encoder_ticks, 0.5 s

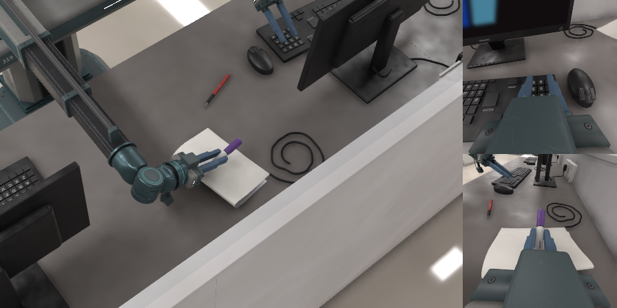R joints 1 174 166 66 -92 -91, 784 34 68, -3 91 -41, 100 3 0, 16. L joints 43 6 27 54 -53 -66, 579 445 54, 88 -8 -47, -8 -100 1, 30. Torso joints 498. Camera 1523 -609 1630, -39 36 -84, 63 78 4
2059,174,166,2795,996,1008,16,2532,6,27,2663,1441,1295,30,498

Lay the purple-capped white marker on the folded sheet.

2050,175,167,2699,1005,1013,0,2532,6,27,2663,1441,1295,30,498
